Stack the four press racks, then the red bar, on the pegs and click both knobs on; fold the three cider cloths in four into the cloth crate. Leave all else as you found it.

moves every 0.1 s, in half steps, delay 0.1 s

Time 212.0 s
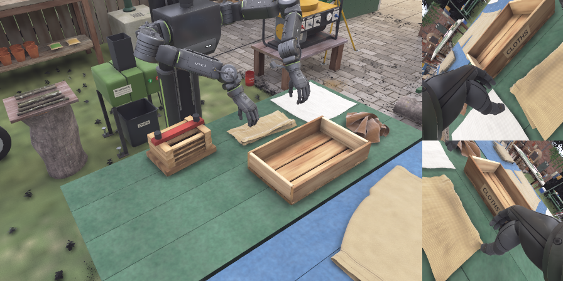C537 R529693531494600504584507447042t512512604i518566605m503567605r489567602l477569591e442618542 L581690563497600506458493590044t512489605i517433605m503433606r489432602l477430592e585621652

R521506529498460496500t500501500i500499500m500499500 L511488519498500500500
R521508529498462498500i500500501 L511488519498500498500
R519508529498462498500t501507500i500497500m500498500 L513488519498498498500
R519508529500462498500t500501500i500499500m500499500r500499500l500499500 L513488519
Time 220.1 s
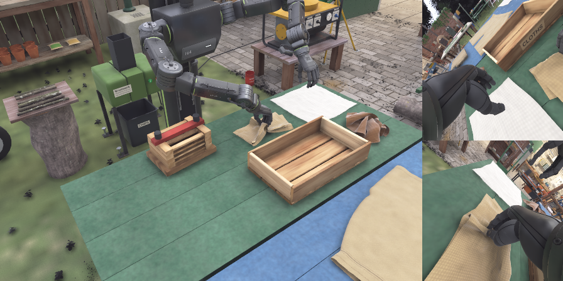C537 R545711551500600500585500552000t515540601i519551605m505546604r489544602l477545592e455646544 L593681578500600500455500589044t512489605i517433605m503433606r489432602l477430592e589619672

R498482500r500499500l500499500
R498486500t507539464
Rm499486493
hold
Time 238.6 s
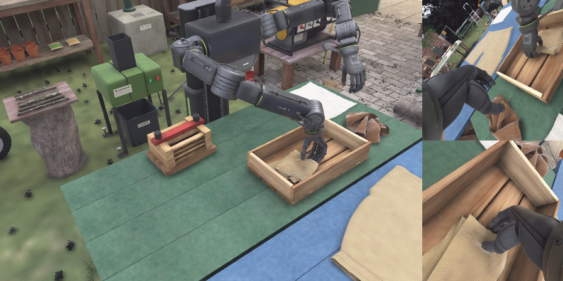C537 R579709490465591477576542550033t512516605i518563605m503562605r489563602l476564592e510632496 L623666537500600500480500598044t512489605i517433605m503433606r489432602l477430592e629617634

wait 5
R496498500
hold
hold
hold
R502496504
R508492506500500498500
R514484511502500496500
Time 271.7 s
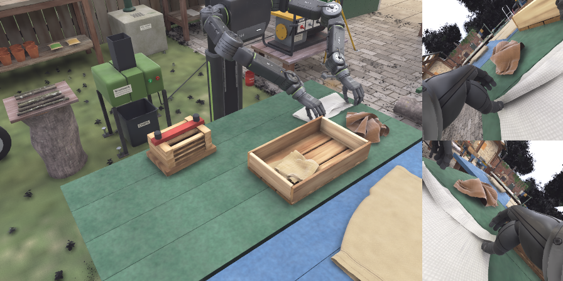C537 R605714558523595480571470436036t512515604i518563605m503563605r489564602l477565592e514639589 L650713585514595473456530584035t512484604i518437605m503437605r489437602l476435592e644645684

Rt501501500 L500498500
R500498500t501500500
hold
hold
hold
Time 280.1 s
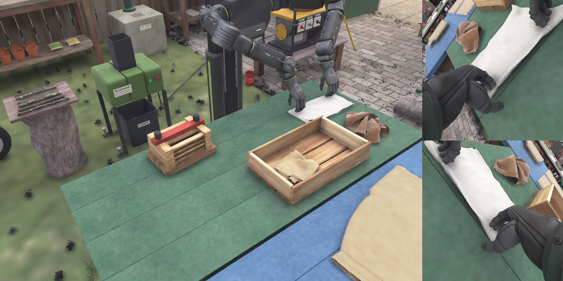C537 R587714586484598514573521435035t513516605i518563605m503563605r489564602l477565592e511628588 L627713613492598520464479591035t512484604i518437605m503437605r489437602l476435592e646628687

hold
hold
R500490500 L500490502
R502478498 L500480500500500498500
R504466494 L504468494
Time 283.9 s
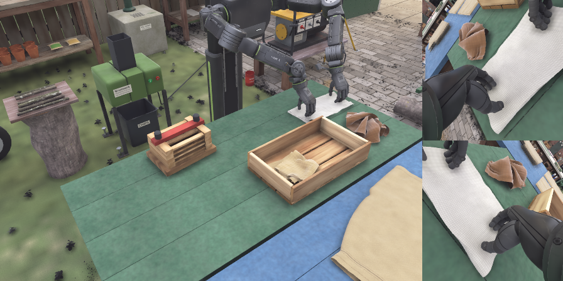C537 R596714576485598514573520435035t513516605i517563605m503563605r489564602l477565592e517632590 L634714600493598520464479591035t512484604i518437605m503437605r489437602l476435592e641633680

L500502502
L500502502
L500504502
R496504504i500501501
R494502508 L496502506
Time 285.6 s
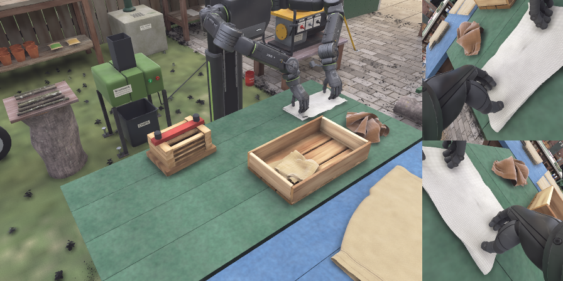C537 R590714584485598514573520435035t513515605i518564605m503563605r489564602l477565592e512630589 L629714608493598519464480591035t512484604i518437605m503437605r489437602l476435592e645631685

hold
R498500502 Li499500500
hold
Ri500500501
hold
R498494502500498500500 L500494504500502500500
R498484500498496498500 L498484506498506498500
R498472498496492496500t500501500m500499500r500499500 L498470508494510498500i500501500
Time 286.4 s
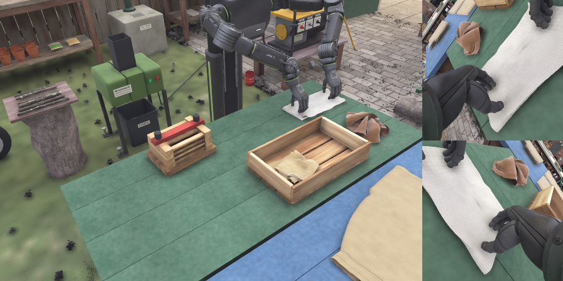C537 R590714584485598514574521436035t513515605i518563606m503563605r489564602l477565592e512630588 L629714609493598519465479591035t512484604i517436605m503437605r489437602l476435592e645630686

R500460496494488494500 L494458510492514498500i501501500
R500456494494482492500 L493456514490518498500t500497500r500504500l500504500
R504460494494478492500 L491462514490522498500t501490499i500505500m500502500r500503500l500502500
R508468492494474492500 L489470514490528500500t500499500i500501500m500501500r500500499l501500500
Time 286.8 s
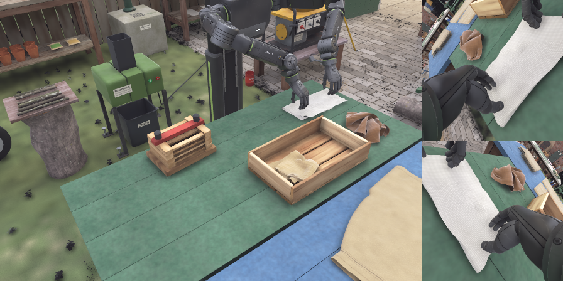C537 R590708582487599509579516441034t513516605i518563606m503563605r489563602l477565592e508627588 L629708610496599515472484595033t512483604i518437605m503437605r489438602l476437592e648627690

R513476489496472492500 L485476511492532500500t500502500r500498500
R519480485498468492500 L483480511492534502500i500498500m500499500l500498500e507488518
R523482483498466492500 L482482509492536502500
R527484483498466492500e510500502 L478484509492536502500
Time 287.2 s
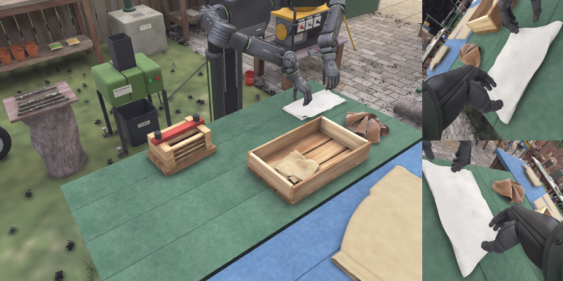C537 R593704580491599506589511456034t513516605i518563606m503562605r489563602l477565592e507626588 L626703611498599510491490599032t513483604i518438605m503438605r489437602l477436592e649624694

R531484483496466492500 L474484509494536500500
R533486484496466492500 L474486507494536500500
R535488486496464492500 L472488505492536502500
R533490488498464492500 L472490503492536502500
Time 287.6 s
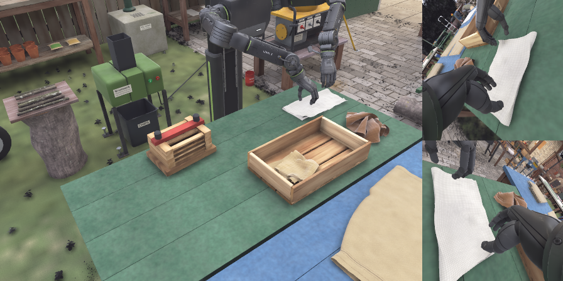C537 R598701577494600503597506475034t513516605i518563606m503562605r489563602l477565592e509628588 L622701612500600506513494599033t512483604i517438605m503437605r489437602l477436592e650624696

R530490491498464492500 L472492501492536502500
R526494497498464492500 L474494499494536500500
R524496503498464494500 L476496495494536502500
R522498509498464494500 L476498493494536502500e498522490
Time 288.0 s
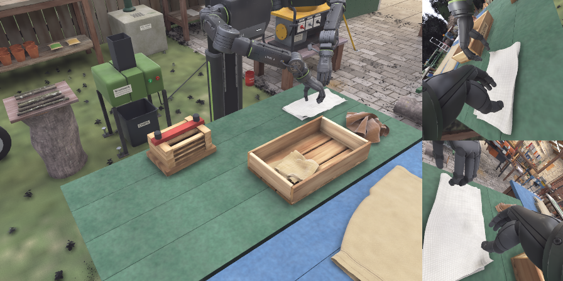C537 R604700575498600501600502496034t513516605i518563606m503562605r489563602l477565592e512635588 L618700612501600502534498594033t512483604i517438605m503437605r489437602l477436592e650626697

R521500515498464496500 L477500489496536502500e497526486
R523502519498464498500 L475502485498538500500
R527506523498464500500 L471506481500538500500
R529508525500464500500 L469508478500538500500
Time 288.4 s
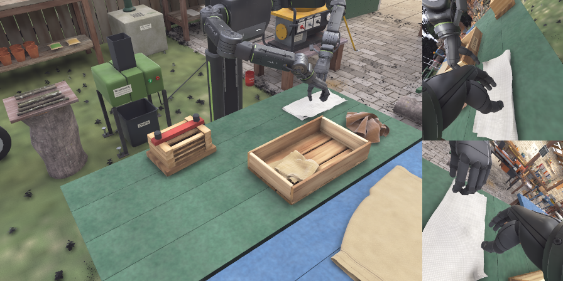C537 R608700577500600500598500518034t513516605i518563606m503562605r489563602l477565592e517640590 L614700610500600500554500584033t512483604i517438605m503437605r489437602l477435592e649631694

R531510526500464500500 L469510476500536500500
R529512525500464498500 L469512476500536500500
R525514523500466500500 L471514479498536500500
R521514519500466500500 L477516483498536500500
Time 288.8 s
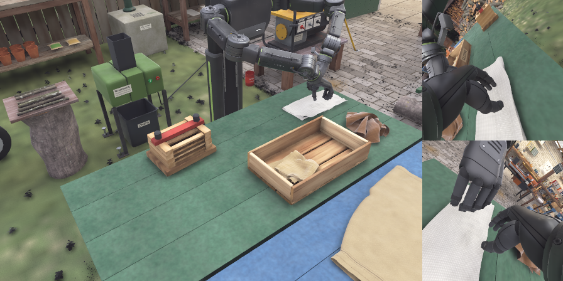C537 R614702581500600500592500539034t513516605i518563606m503562605r489563602l477565592e525645593 L609702605500600501571500570033t512483604i517438605m503437605r489437602l477435592e646638687

R515516517500470500500 L483516487498534500500
R511520513500476498500 L486520491500526500500
R506526510 L488524495e485520481
R502528506 L492528498e489516487
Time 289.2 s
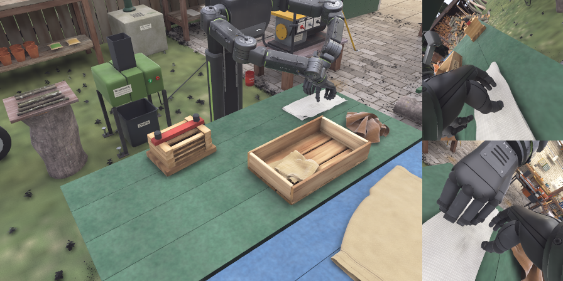C537 R617706584500600500584500554034t513516605i518563606m503562605r489563602l477565592e532649597 L606705603500600500583500556033t512483604i517438605m503437605r489437602l477435592e643643683

R500528504 L494530500e490514490
R500524502 L496526500
R500520502 L498522500
R498514504 L498514502
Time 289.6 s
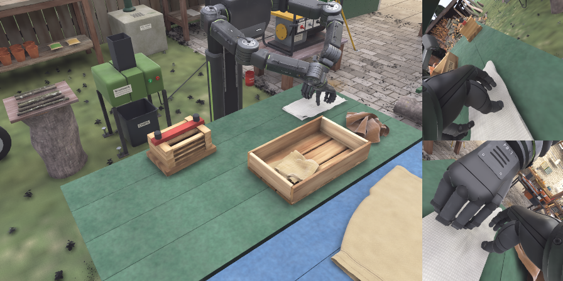C537 R617711584500600500584499555034t513516605i518563606m503562605r489563602l477565592e533651599 L605710602500600500584500555033t512483604i517438605m503437605r489437602l477435592e642645682

L498508502
hold
R498498502
hold
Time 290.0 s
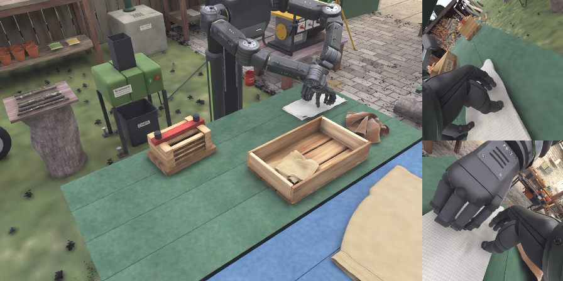C537 R617712584500600500584500555034t513516605i518563606m503562605r489563602l477565592e533652599 L605712602500600500583500555033t512483604i517438605m503437605r489437602l477435592e642645682

hold
R498504502 L500504502
R498510502 L500508500
R498514502 L500514500
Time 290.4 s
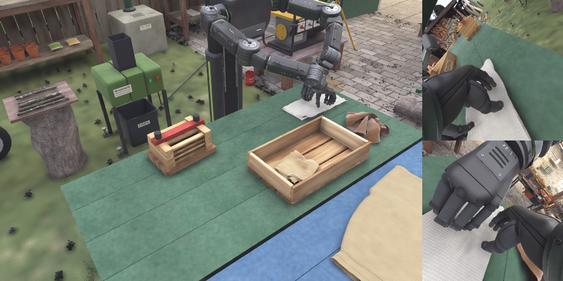C537 R617713584500600500584500555034t513516605i518563606m503562605r489563602l477565592e534652600 L605713602500600500583500555033t512483604i517438605m503437605r489437602l477435592e642646682

R498514502 L500514500
hold
L498504500
hold
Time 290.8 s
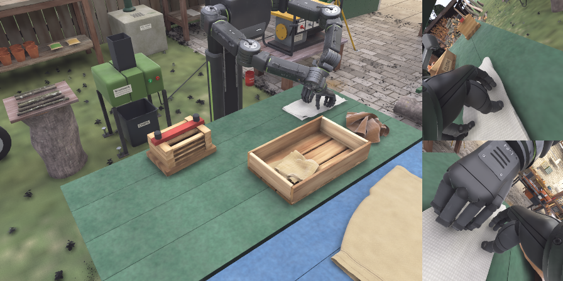C537 R617715584500600500584500555034t513516605i518563606m503562605r489563602l477565592e534654600 L606715602500600500583500555033t512483604i517438605m503437605r489437602l477435592e641647681

R496498504
hold
hold
hold
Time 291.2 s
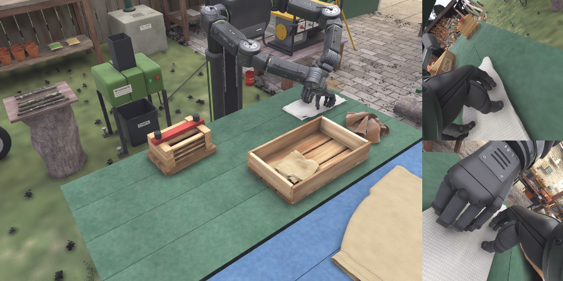C537 R617715584500600500584500555034t513516605i518563606m503562605r489563602l477565592e534654600 L605715602500600500583500555033t512483604i517438605m503437605r489437602l477435592e641647681

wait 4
R496498504 L498500502
R496502504 L498502502
R496504502 L498506502
R498506502 L500506502
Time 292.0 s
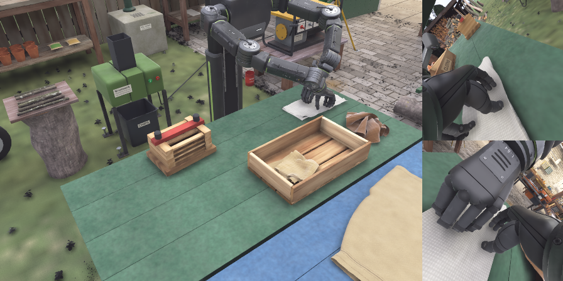C537 R617715584500600500584500555034t513516605i518563606m503563605r489563602l477565592e534654600 L605715602500600500583500555033t512484604i517438605m503437605r489437602l477435592e641648681

R498506502 L500506502
Ri500499500 L500508502
hold
L500506502i500499500
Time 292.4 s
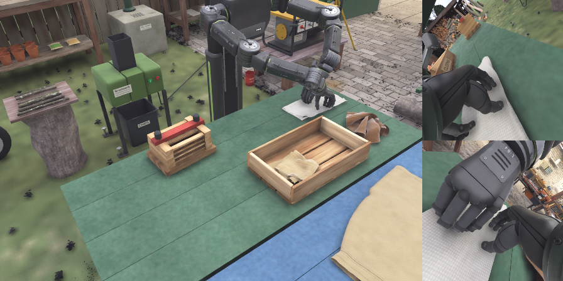C537 R617715584501600500584499555034t513516605i518562606m503562605r489563602l477565592e534654601 L605716602500600500583500555033t512484604i517438605m503437605r489437602l477435592e641648681

R498504502500500502500t500507499i500495499m500498500r500495500l500497500 Lt500499500i501500500r500504500l500504500
Rt502523494i499487497m500494499r500493500l500493500 Lt502479495i500510498m500505499r500506500l500505500
Rt504536486i499480494m500490497 Lt505461484i499521494m501511497
R496504500t504532485i499482494m500490497r500495500l500494500 Lt508450468i499530488m501516495l500503500
Rt502520490i500487496m501491498r500495500l500495500 Lt506464474i499525489m501514495r500504500l500505500
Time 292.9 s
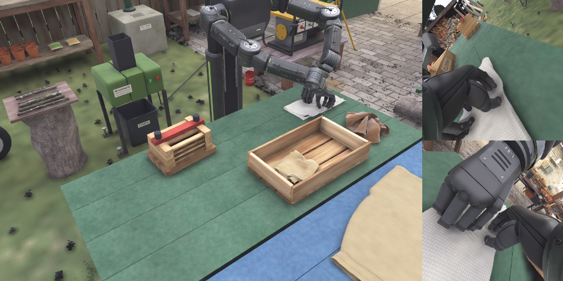C537 R617716585500600500584500555001t515539599i517550603m503555603r489556602l477559592e535654601 L606716602500600500583500555000t515460598i517450603m504444603r489443602l477440592e641648681

R496502502t501509497i500491498m500496500r500495500l500495500 L498502504t504478486i500519492m500509498r500506500l500506500
Rt500501501i500494499m500499501l500495499 L498504502t502484491i500517494m500506499r500506500l500506500
Rt499498502i500495499r500496500l500495499 Lt501489495i500514496m500505500r500505500l501505500
Rt499495503i500496500m500500501r500496500l500496500 L498506502t501496499i501511498m500503500r500504500l501504500
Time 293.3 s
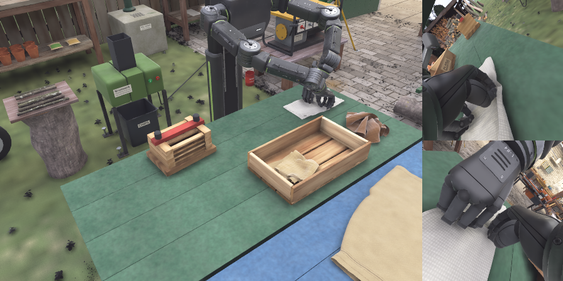C537 R617716584500600500584500555000t515540599i518550604m503551603r489551602l477553592e535654601 L606716602500600500583500555000t515457598i517448604m504449603r489448602l476446592e641648681

R498506502t499493503i500498500 Lt499502502i499507499m500502500r500504500l500504500
Rr500499500l500499500 Lt499503502i499506499m500501500r500502500l500502500
Rt499493502i500503500m500502501r500503500l500503500 Lt498508504i500502500m500498501r500498500l500498500
R496504500t499490503i500506502m500504502r500507500l500506500 Lt498515505i500497500m500496501r500493500l500493500
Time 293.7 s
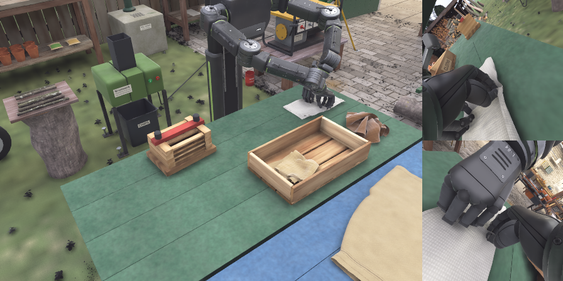C537 R617716585500600500584500555003t513534602i518548604m503550603r489548602l477550592e535654601 L605716602500600500583501555000t515459599i517450605m504450604r489452602l477450592e641648681

Rt499490503i500507502m500505502r500507500l500507500 L500506502t498516505i500495501m500495501r500493500
R496506500t500490502i500507502m500505502 Lt499514503i501494501l500495500
Rt500490502i500507502m500505502 Lt499512502i501493501m500495501
R498506502t500490502i500507502m500505502 Lt500511501i501494501m500496501
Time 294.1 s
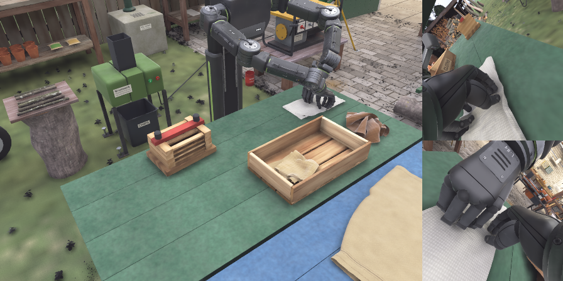C537 R617716584500600500584500555011t513528604i517551605m503553604r489555602l477557592e535654601 L605716602500600500583500555012t513472604i517448605m504446604r489445602l477443592e641648681

Rt500490502i500507502m500505502 Lt500511501i500494501
R498506502t500501500i500501500m500501501r500495500l500495500 Lt501497499i499500500m500500501r500504500l500504500
Rt501513496i500494498m500497499r500493500l500493500 Lt503474491i499511497m500506498
Rt502522492i500490496m500495498 Lt506457476i499522491m500511496
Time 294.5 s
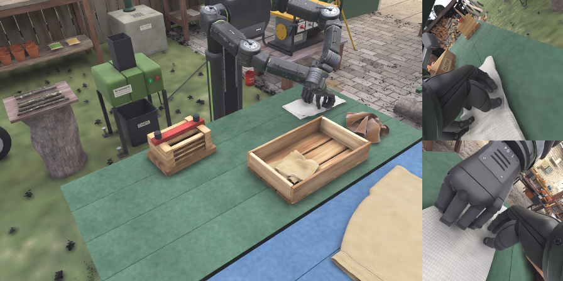C537 R617716584500600500584500555015t513525604i517553605m503554605r489553602l477555592e535654601 L605716602500600500583500555017t513475603i517446605m504445605r489446602l477445592e641648681

R498504502t502522491i500489496m500495498 Lt508455465i499526486m500514493
Rt504526485i499485494m500493498 Lt507466471i500524487m500511495r500502500l500502500
R496502500t507534472i499477488m500489495 Lt508468472r500503500l500503500
R496504500t508535470i499475487m501489495r500499500l500499500 Lt508470474i499526487m501512495
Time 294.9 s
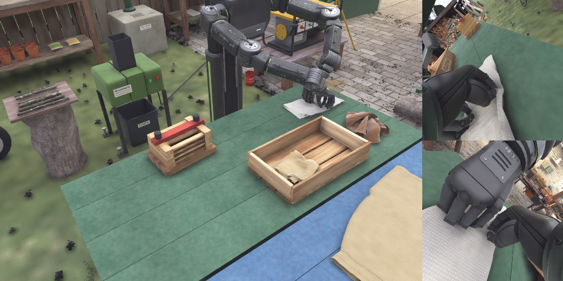C537 R617716585500600500584500555000t513539600i516549604m503549603r489548602l477550592e535654601 L606716602500600500583500555000t512456598i518450603m502451603r489449602l477448592e641648681

Rt509535469i500474485m501489495r500498500l500498500 L498506504t508470473i499526486r500503500l500503500
Ri499473485m501489495 Lt508469472i499527485m502513494r500503500l500503500
Rt507533472i498474486m500488495r500497500l500497500 Lt508470474i499527486m503512495
Rt508534470i498473485 Lt508469472i499528485m503513494
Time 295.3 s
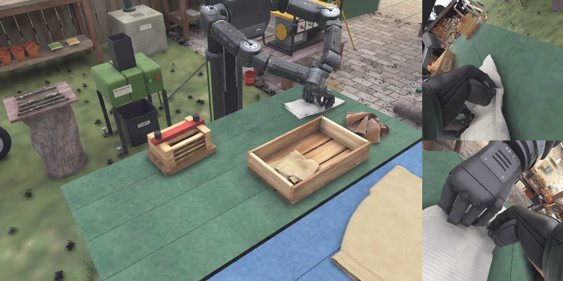C537 R617716585500600500584500555000t513542599i518548604m503548603r489547602l477548592e535654601 L606716602500600500583500555000t512455598i517450604m502452603r489453603l477451592e641649681

Rt508534469i498472484m501487494 Lt508469471r500502500l500501500
Rt508535468i498471484r500498500l500498500 Li498529484m500514493l500501500
Lt508468470
hold
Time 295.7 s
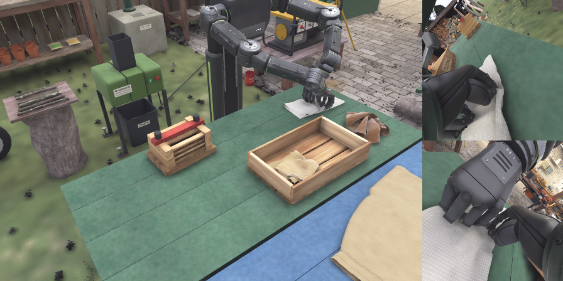C537 R617716585500600501584500555000t514542600i518548604m501545603r489543602l476545592e535654601 L606716601500600500583500555000t514456598i519451604m506452604r489454603l477453592e641649681

Rt508536467i498470483m503489495r500499500l500499500 Ll500501500
L496508506r500502499
Rm503488494
Rt508537466i498470482r500499500l501499500
hold
Rm500487493
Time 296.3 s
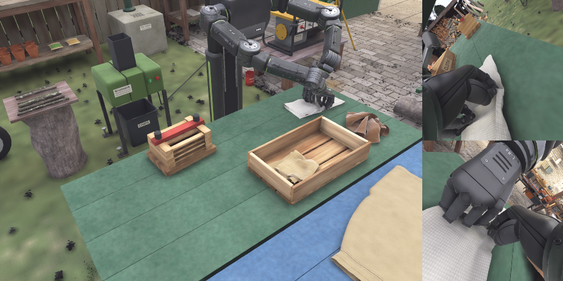C537 R617716585500600501584500555000t515542600i519548605m505545604r489542602l477544592e535654601 L606716601500600500583500555000t514456598i519451604m506452604r489455602l476454592e641649681

Rt507537465
hold
Ri497469481l500499500
Rr500499500
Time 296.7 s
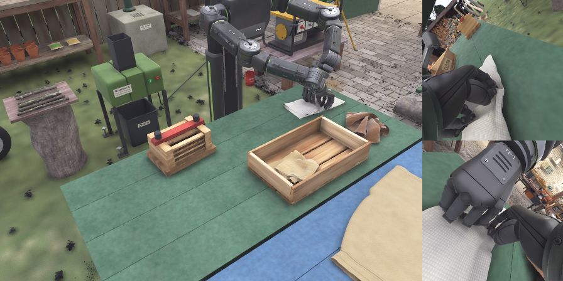C537 R617716585500600501584500555000t514542600i518548605m501544603r489542602l477543592e535654601 L606716601500600500583500555000t514456598i519451604m506452604r489455602l476454592e641649681

hold
R498502500 L498506506
R496500500 L498502504
R496492498498500500500 L498494504502502498500
R494484500t508537465 L498486506
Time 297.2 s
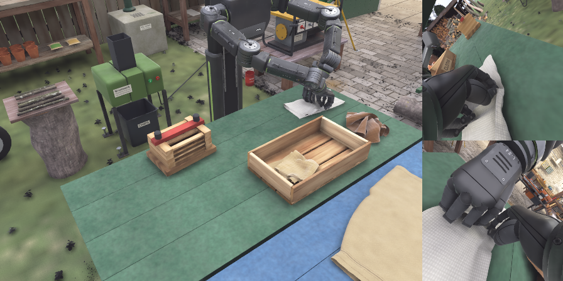C537 R617715585500600500583500555000t514542600i518548605m501543603r489541602l477543592e534654600 L606716601500600500583500555000t514456598i519451604m506452604r489455602l476454592e641648681

R494476500i497468481 L498478506
R494472502 L498474506500502500500
R494470502 L498470504
R496468502 L498470504
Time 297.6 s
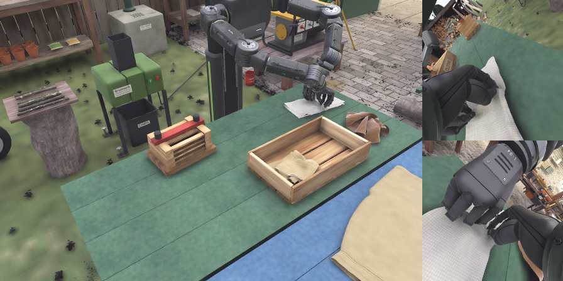C537 R616712585500600500583500555000t514543600i519549606m501543603r489541602l477543592e532652598 L606712602500600500584499554000t514456599i519451604m506452604r489455602l476454592e642646681

R496466500t508537464m503488493l500499500 L498468504
R496464500i497467480 L498466504
R496464502 L498462504m498515493
R496460502 L498460504
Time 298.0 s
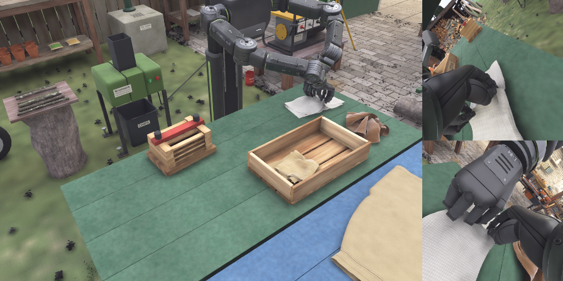C537 R616706585500600500583500555000t515543600i519549606m503544604r489541602l477542592e530649597 L606706602500600500584499554000t514456599i519451604m506452604r489455602l476454592e643643682

R496458502 L498458504t508467469e504474502
R496456502t507537465 L498458504i497529483m500515492l500501500
R496458502r500499500 L496460504t508467469i497530483r500502500
R498462504m501487492 L496462504
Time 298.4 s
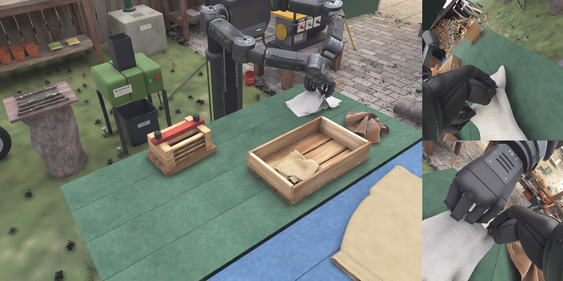C537 R616699585500600500583500555000t515544600i519549606m504544604r489541602l477542592e529646595 L606699602500600500584499554000t514455599i519451605m505453605r489455602l476455592e643639683

R498468502e504480498 L496468504
R498474502 L498476504
L498486504t508466468
R498492500
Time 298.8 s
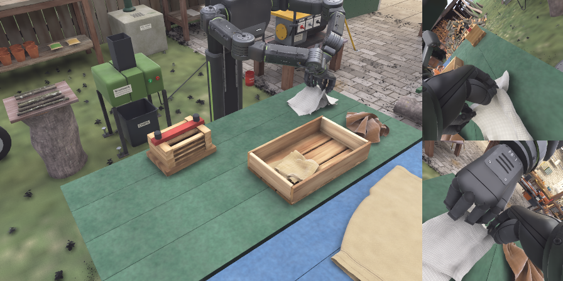C537 R616695585500600500583500555000t515544600i519549606m503544604r489540602l477542592e528643595 L606695602500600500584499554000t514456599i519451605m506453605r489456603l476455592e644637683

hold
hold
hold
R498504500 L498504504
R498512500 L498512504
